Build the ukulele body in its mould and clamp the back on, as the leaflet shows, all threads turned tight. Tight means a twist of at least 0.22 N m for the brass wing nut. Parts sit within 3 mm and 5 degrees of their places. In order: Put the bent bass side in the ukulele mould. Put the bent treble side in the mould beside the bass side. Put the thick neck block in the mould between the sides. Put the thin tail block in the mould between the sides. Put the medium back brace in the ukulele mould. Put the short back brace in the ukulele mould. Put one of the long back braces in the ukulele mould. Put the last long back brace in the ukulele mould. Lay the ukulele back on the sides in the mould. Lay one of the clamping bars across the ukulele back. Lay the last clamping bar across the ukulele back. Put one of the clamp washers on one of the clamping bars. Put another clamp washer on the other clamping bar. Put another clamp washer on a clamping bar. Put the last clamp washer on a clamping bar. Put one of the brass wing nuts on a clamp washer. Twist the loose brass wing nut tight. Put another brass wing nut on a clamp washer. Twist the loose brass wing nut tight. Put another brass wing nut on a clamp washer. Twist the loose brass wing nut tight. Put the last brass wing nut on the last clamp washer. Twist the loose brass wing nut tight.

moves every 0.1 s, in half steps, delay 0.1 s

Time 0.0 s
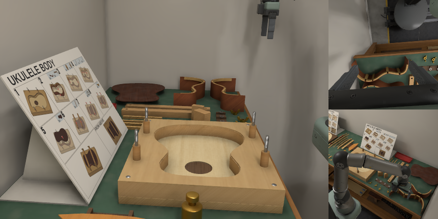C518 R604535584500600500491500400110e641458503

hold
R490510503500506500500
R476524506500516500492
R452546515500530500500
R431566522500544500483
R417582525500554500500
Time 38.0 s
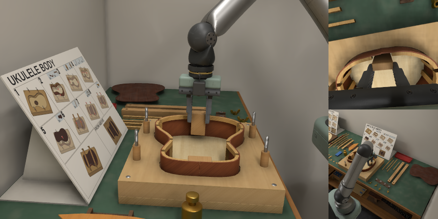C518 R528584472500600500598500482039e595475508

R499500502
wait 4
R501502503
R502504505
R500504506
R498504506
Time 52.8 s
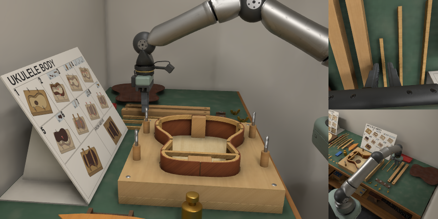C518 R487594530500600500490500400018e571505518

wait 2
R500514500
R498530499
R498536499
R500530500502500501500
R502520501
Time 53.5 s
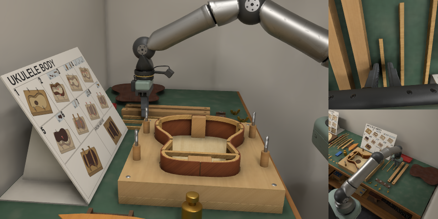C518 R487599530500600500490500400018e570507518

R500506500500500500482
hold
hold
hold
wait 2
R500480500
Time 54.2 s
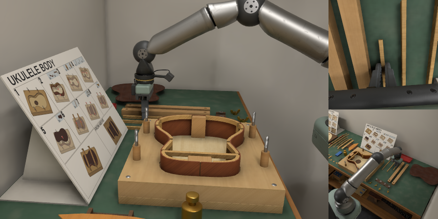C518 R487602530500600500490500400007e570508518

R501454498
R506422483497500501500e522460497
R515408463496500501500e532444493
R530420430494500500500
R540446400489500500500
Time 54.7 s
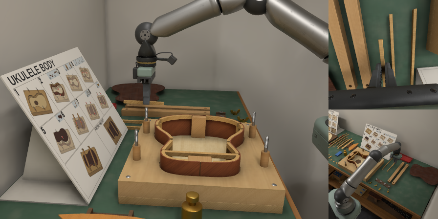C518 R490584524499600498490498401007e574499517

R548462385487500502500
R549464382487498502500
R549466382487498502500
R549468382487500502500
R549466382487500500500
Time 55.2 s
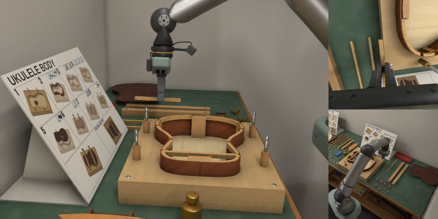C518 R503574493497599487491487401007e586482508

R547466381487498500500
R546466383487498502500
R548466383487500502500
R549466382489500502500
R549470382489498502500e530478475
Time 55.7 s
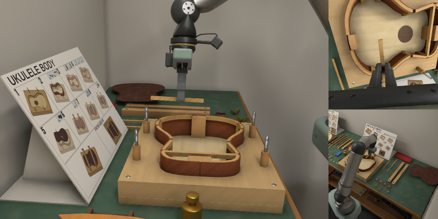C518 R516565460496597476492475403007e597472498

R548482385487498502500
R544504397487500500500
R530544428491500501500
R515578463
R505578487
